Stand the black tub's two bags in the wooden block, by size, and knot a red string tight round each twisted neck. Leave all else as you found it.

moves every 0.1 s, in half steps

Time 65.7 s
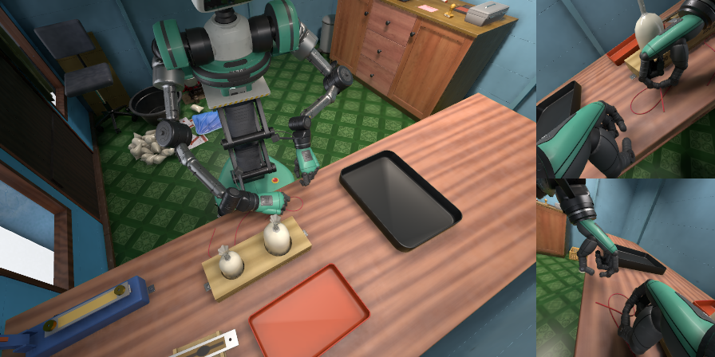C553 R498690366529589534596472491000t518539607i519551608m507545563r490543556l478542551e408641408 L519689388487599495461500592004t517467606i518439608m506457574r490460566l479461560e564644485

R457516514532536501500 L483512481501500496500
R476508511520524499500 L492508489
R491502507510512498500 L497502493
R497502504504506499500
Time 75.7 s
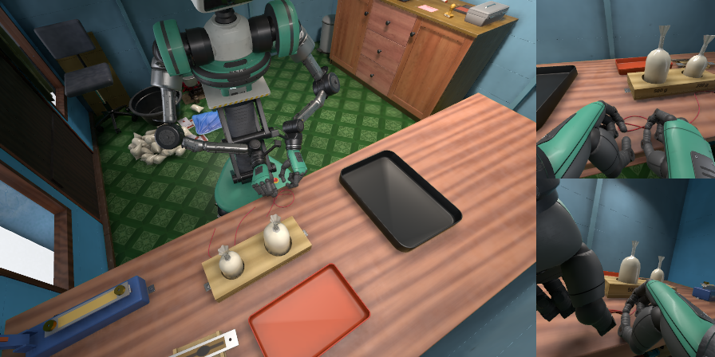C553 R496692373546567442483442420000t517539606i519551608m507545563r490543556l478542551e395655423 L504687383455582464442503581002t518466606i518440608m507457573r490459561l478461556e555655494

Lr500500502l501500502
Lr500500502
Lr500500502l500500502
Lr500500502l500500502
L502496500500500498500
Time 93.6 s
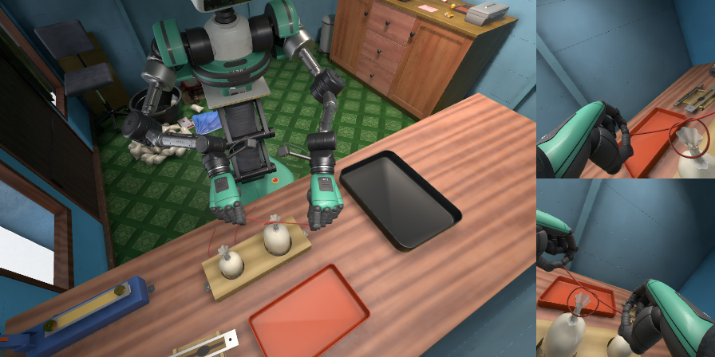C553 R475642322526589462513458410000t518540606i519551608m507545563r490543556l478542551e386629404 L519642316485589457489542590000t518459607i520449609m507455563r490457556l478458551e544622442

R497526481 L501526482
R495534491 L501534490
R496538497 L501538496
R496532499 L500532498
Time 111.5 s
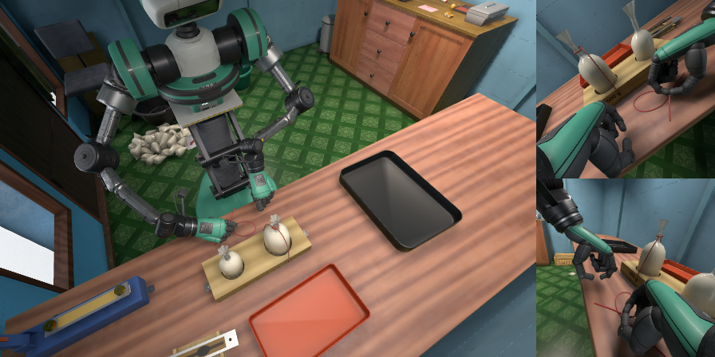C553 R455692346536584541593474472000t518539607i519550608m507545563r490543556l478542551e351638381 L478689364489599495461500592004t518467607i518439608m506457574r490460566l479461559e522649460

hold
hold
hold
hold
L496502489498508500500
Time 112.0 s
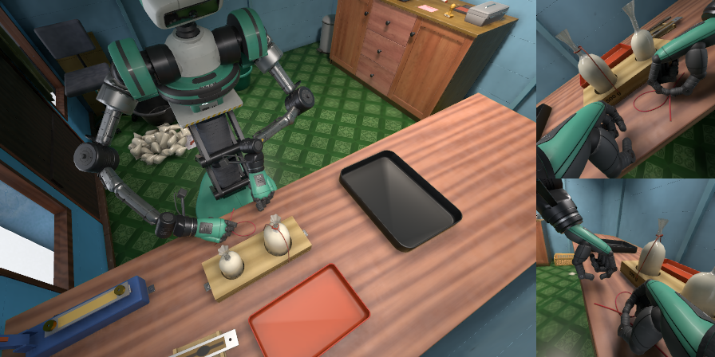C553 R455692346536584541593474472000t518539607i519550608m507545563r490543556l478542551e351638381 L478690364489599495461500592004t518467607i518439608m506457574r490460566l479461559e522649460

L491506476498520498500
L484510457497536495500e500482472
L476514444495546495500
L478518444494546497500
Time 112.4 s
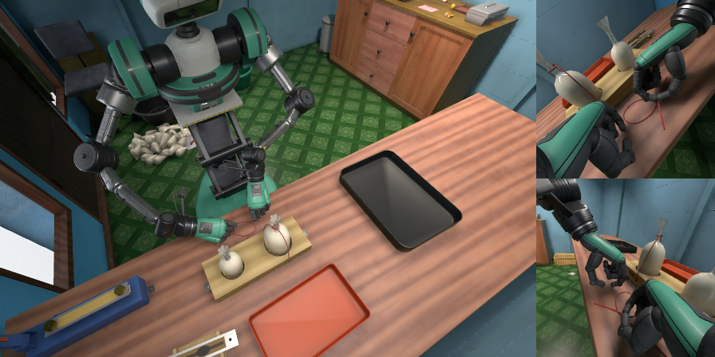C553 R455692346536584541593474472000t518539607i519550608m507545563r490543556l478542551e351638381 L474692354491599496487503599004t518467607i518439608m506457574r490460566l479461559e522647455

L481520453494540497500
L488520470496526497500
L494518487498512500500
L498514498
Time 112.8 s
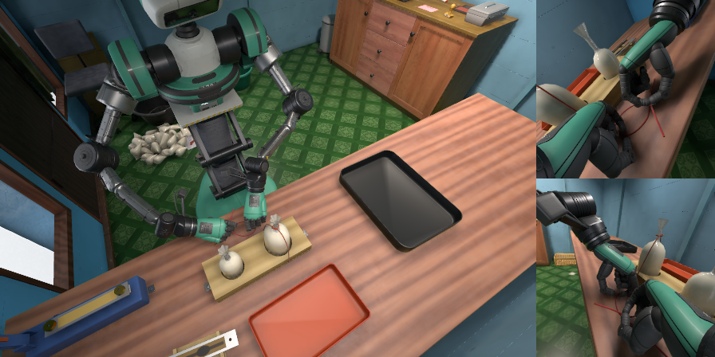C553 R455692346536584541593474472000t518539607i519550608m507545563r490543556l478542551e351638381 L472697349491600496503505600004t518467607i518439608m506457574r490460566l479461559e519645450

L498510500
hold
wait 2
Lt500496500i500505500
hold
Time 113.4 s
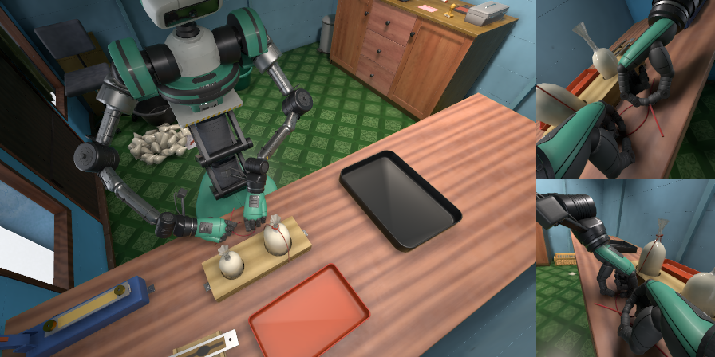C553 R455692346536584541593474472000t518539607i519550608m507545563r490543556l478542551e351638381 L472697349491599495503505600003t517466606i518440608m506457574r490460566l479461559e519645450

L502502500i501505500
Li501505500
Lt500499501i501505500
Lt500498501i500504500
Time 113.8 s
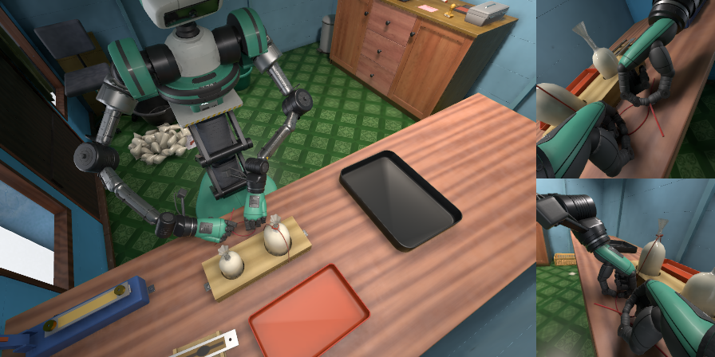C553 R455692346536584541593474472000t518539607i519550608m507545563r490543556l478542551e351638381 L472697349491599495503505600000t518463606i519446608m506457574r490460566l479461559e519645450

L500502502i500504499
Lt500496500i500505499
Lt500496500
Lt500496500
L500502500t500498499i500503498
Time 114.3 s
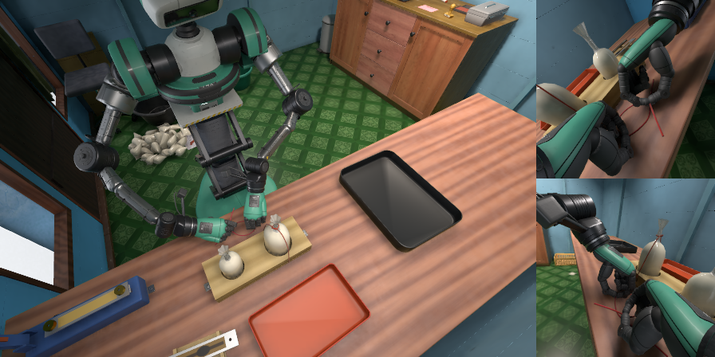C553 R455692346536584541593474472000t518539607i519550608m507545563r490543556l478542551e351638381 L472697349491599495503505600000t517461607i519449609m506457574r490460566l479461559e519645450

L500500500t501495497i502506496m500500498r500500498l500500499
R500500500500502498500 L500494500t501492495i502508494m500500497r500500497l500500497
R500500502500504498500 L499482504497492504500i501509494m500500497l501500497
R497498504499508496500 L499474508497484510500i500508494m500500497r500500497
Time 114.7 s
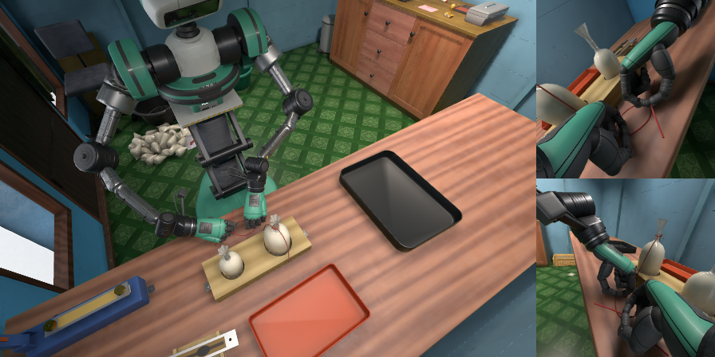C553 R455692346537584541592474471000t518539607i519550608m507545563r490543556l478542551e351638381 L472695349490599494501506600000t518461607i520450608m506457571r490460563l479461557e519646450

R495500509495518491500 L497472518495470519500m500500497r500500497l501499498
R494502515494526489500 L496472526492456529500m500500497l500500498
R493502517494530487500 L493472531489446535500m500500497r500500497l500500498e494536552
R493500517492532485500 L493474533489444535500m500500497l500500498
